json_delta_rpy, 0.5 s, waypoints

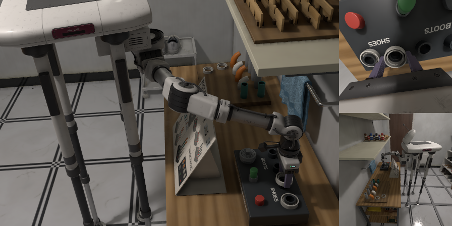R 598 -531 95, 0 0 -100, 21 98 0, 56. Base. Camera 47 -1393 1091, 15 80 -58, 97 -23 -7

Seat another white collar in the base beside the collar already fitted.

{"arm": {"position": {"x": -0.2, "y": 0.1, "z": -26.2}, "rotation": {"roll": -0.1, "pitch": 0.0, "yaw": 0.0}, "grip": 0.43}}
